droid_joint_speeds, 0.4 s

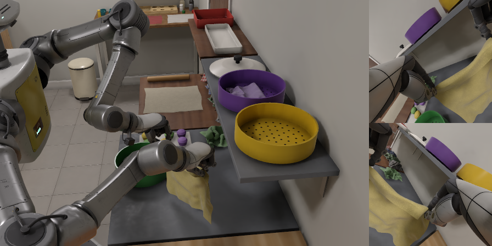R joints 47 76 -53 126 49 -34 35, 634 -220 235, 29 20 -94, 71 62 35, 0, tips 17 43 133, 18 59 135, 7 48 67, -11 46 60. L joints 116 14 -106 122 72 -102 158, 525 -61 233, 29 20 -94, -83 -44 -35, 0, tips 18 -44 133, 18 -59 134, 7 -48 67, -11 -47 60. Torso joints 734. Base. Camera 524 -1027 919, 6 84 -54, 100 -9 -3

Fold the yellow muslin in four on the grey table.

[-0.14, -0.26, 0.01, -0.18, -0.30, 0.05, 0.01, 1.00, 0.000, 0.000, 0.000, 0.000, 0.000, 0.000, 0.000, 0.000, 0.000, 0.000, 0.000, 0.000, -0.13, -0.03, -0.22, -0.05, -0.22, 0.01, 0.05, 1.00, 0.000, 0.000, 0.000, 0.000, 0.000, 0.000, 0.000, 0.000, 0.000, 0.000, 0.000, 0.000, 0.000, 0.000, 0.000, 0.000]
